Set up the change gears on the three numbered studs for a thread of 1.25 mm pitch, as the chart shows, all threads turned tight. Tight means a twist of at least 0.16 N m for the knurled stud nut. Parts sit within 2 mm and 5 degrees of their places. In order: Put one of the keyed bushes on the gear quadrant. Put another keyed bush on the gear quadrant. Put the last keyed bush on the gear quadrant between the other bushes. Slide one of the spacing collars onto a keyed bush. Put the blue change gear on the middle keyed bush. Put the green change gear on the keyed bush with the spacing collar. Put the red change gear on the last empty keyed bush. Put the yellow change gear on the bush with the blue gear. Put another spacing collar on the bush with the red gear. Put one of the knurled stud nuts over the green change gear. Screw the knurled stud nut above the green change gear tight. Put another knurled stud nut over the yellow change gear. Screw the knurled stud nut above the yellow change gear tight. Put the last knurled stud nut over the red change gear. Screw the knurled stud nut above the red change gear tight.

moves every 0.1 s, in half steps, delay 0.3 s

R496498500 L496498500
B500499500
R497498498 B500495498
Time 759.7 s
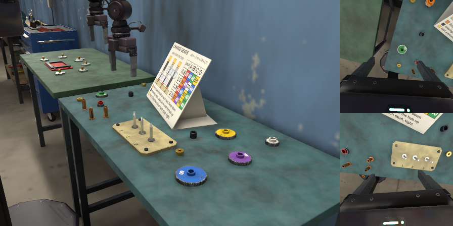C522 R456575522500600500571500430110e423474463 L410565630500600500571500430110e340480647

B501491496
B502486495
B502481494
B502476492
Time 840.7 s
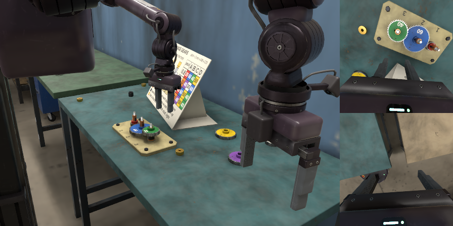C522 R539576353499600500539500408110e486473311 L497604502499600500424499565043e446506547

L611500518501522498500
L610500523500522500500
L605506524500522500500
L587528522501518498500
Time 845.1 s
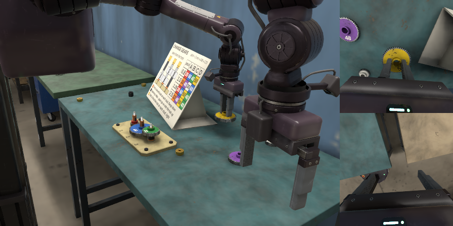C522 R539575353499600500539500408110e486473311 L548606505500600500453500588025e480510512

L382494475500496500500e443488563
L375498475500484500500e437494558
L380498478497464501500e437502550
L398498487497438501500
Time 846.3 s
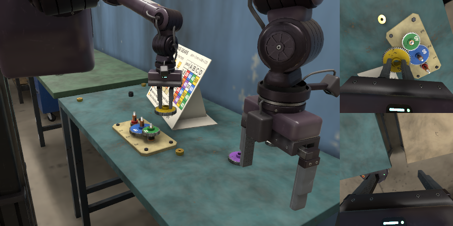C522 R539575353499600500539500408110e486473311 L494600499500600500400500502025e446504547

L456498506500412500500e469502509
L455498508499412502500e463506510
L457496509500412500500e460504511
L458496507500412500500e462504509
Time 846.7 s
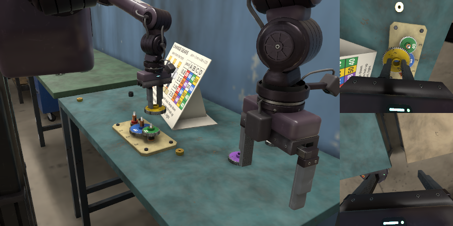C522 R539575353500600500539500408110e486473311 L484600500500600500422500437025e438505550

L462502505500422500500e467504508
L474514505500446500500e479508504
L485518502500470500500e493508500
L493510500
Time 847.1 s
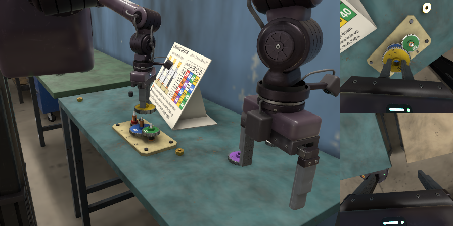C522 R539575353500600500539500408110e486473311 L475600502500600500479500402025e429506553

hold
L498496499500500500500
hold
L497496501
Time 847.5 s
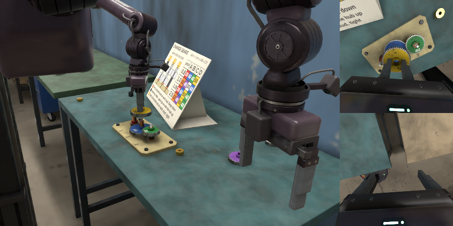C522 R539575353500600500539500408110e486473311 L473603503500600500498500400025e426507553

hold
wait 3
L496512500498498499500
L496528500
L497530501501498498500
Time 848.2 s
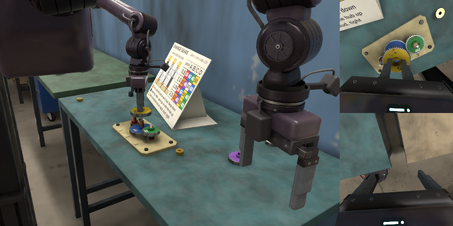C522 R539575353500600500539500408110e486473311 L473603503500600500499500400025e426507553

L497526501
L497522501
L497520501
L498518499
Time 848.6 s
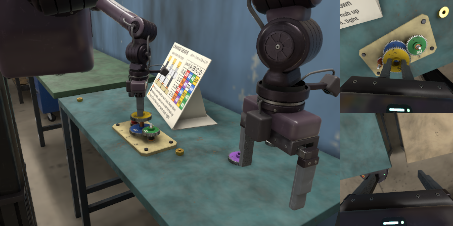C522 R538575353500600500539500408110e486473311 L472608503500600500500500400025e427510553

L497518501
hold
L496504500
hold
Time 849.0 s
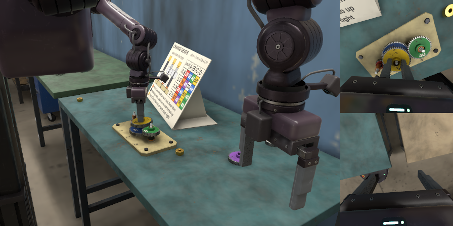C522 R539575353500600500539500408110e486473311 L473614503501600500500500400024e427512552

hold
L496502500500500500514
hold
hold
hold
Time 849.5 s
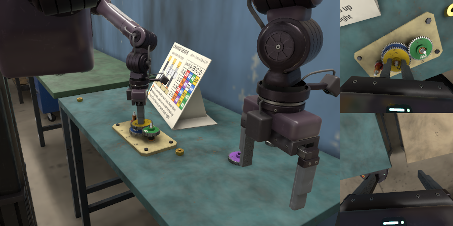C522 R539575353500600500539500408110e486473311 L473615503501600500500500400024e427513552

hold
hold
hold
L499472502
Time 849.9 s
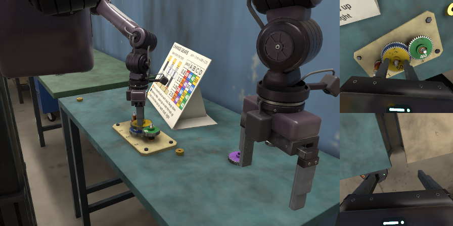C522 R538575353500600500539500408110e486473311 L472616502501600500500500400038e428513552

L498446508500502500500
L489444540500504500500
L479454576500508500500
L473472603500510500500
L472492616500512500503
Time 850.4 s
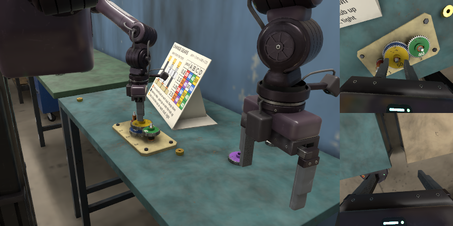C522 R539575353499600500539500408110e486473311 L473610503501600500500500400038e426510553

L471500621500512500500
L471500621500512500500
L472500619500512500500
L470500618502512501500
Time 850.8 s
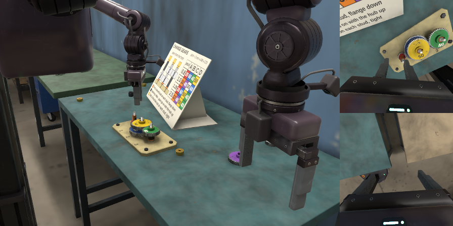C522 R538575353500600500539500408110e486473311 L468603524501600500492500400038e407505554

L470498618502512501500
L470498618500512500500
L470500618501512498500
L472500616503512499503
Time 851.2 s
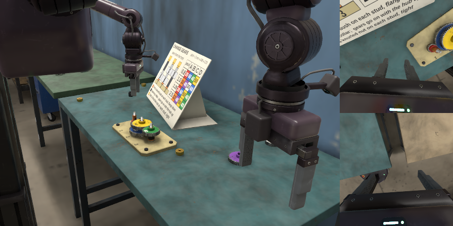C522 R538575353500600500539500408110e486473311 L462604551500600499483499401041e395503552

L472498619502512501500e528498508
L473498617500512500500e544498513
L473498617503512499500e553502513
L471504613502512501500
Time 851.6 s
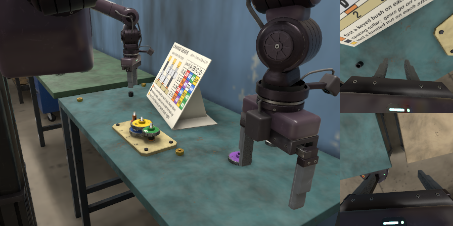C522 R538575353500600500539500408110e486473311 L456604578500600499474499403041e394503552

L475526599502510501500
L481548577503508499500
L487552544503506499500
L495546516
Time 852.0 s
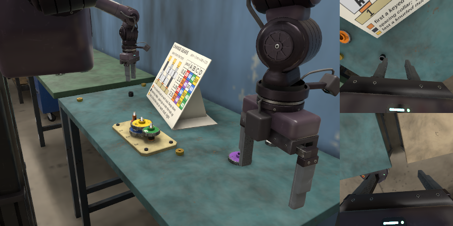C522 R538575353500600500539500408110e486473311 L450604604500600499465499406044e406503554

L497526501
hold
L498498496
hold
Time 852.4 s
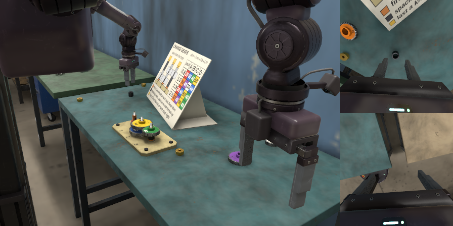C522 R539575353500600500539500408110e486473311 L448615616500600499461499408044e422512553

hold
hold
L500498496
hold
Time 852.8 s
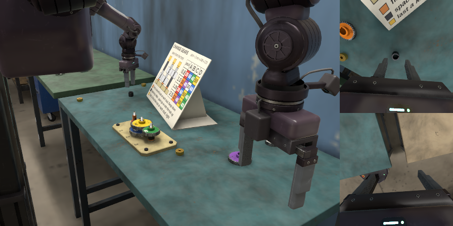C522 R538575353500600500539500408110e486473311 L448616616500600500461500408044e422513553

L499496495
hold
L499498497
hold
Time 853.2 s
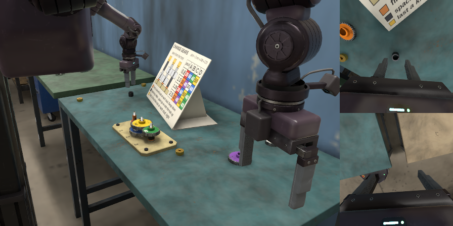C522 R538575353500600500539500408110e486473311 L448616616500600500461500408044e422513553

L498510499500502500500
L496532502
L496544502500502500500e543544484
L497544501e540548480
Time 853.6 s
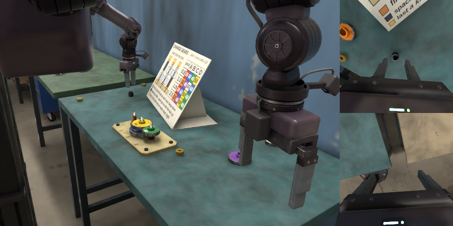C522 R538575353500600500539500408110e486473311 L448616616500600500461500408044e422513553

L498530499500502500500e529538483
hold
hold
L498498496
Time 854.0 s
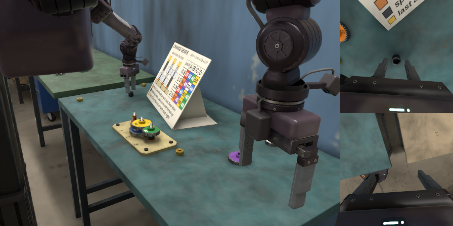C522 R538575353500600500539500408110e486473311 L448625617500600499460500408044e429521550

L498498496500500500460
L499498497500500500460
L499498497502500501460
hold
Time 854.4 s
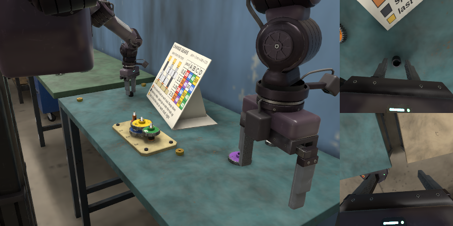C522 R538575353500600500539500408110e486473311 L448626617500600499459499409044e430523549

hold
L498496496500500500464
hold
hold
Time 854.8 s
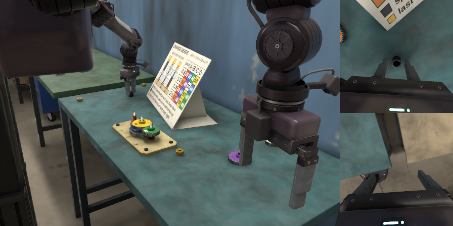C522 R539575353500600500539500408110e486473311 L448626617499600500459500409036e430523549

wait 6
L496496495
hold
hold
hold
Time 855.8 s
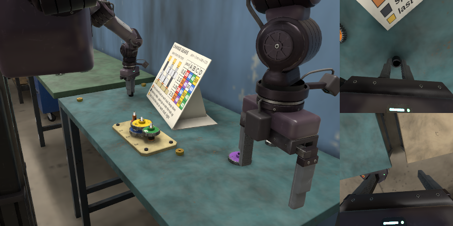C522 R538575353500600500539500408110e486473311 L448626617499600500459500409024e430523549

L498474496
L498446496
L498416492
L500400484498498499500
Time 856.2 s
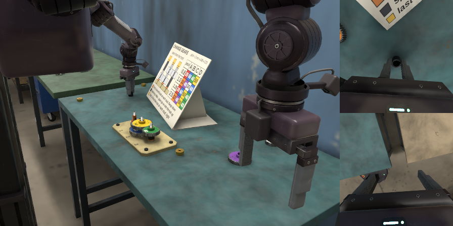C522 R538575353500600500539500408110e486473311 L448626617499600500459500409024e430522549

L504410455498492499500
L511428425498486499500
L516456404500482500500
L518482389500480500500
